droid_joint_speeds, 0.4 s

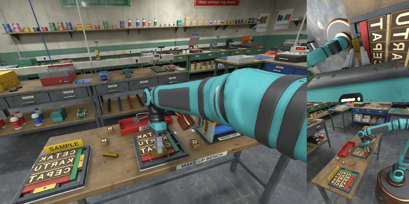R joints 2 -9 119 7 91 95, 468 16 65, -35 14 -93, 92 -11 -36, 17. Camera 71 209 498, 82 -37 -43, -43 -90 -5

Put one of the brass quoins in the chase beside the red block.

[0.00, 0.00, 0.00, 0.00, 0.00, 0.00, 0.91]
